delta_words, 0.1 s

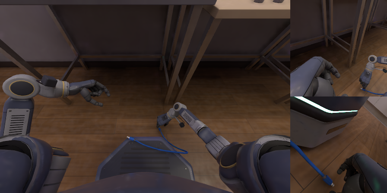R 135 805 264, 2 100 -5, -96 0 -28, 27, tips 15 18 124, 15 76 125, 6 44 75, -10 40 66, -21 40 59. L -186 376 248, 58 79 -22, -35 0 -94, 26, tips 15 -19 124, 15 -75 126, 7 -44 74, -10 -40 66, -21 -39 59. Base. Head 0 55. Camera 873, 0 82 57, 100 0 0

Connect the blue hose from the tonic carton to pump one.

R left 1 down 3 near 1 close 4t500504500i500495500m500500500r500500500l500500500 L right 0 open 1t499500500m500500500r500500499l501500499 B500500500 E500500
